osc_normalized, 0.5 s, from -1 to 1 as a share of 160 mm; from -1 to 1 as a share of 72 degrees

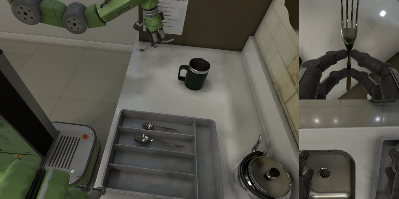R 528 -457 172, 0 0 -100, 0 100 0, 126, tips 18 -74 147, 18 74 147, -18 74 147, -18 -74 147. L 613 296 109, 21 10 -97, -53 85 -3, 3, tips 19 9 147, 18 -10 146, -18 -7 146, -18 7 146. Camera 650 -479 646, -5 62 -78, 99 12 4

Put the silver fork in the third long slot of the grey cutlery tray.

[0.003, -0.002, -0.003, 0.000, 0.000, 0.000, -1.00, 0.000, 0.000, 0.000, 0.000, 0.000, 0.000, 0.000, 0.000, 0.000, 0.000, 0.000, 0.000, 0.003, -0.716, 0.035, -0.002, -0.056, -0.098, 1.00, 0.000, 0.000, 0.000, 0.000, 0.000, 0.000, 0.000, 0.000, 0.000, 0.000, 0.000, 0.000]
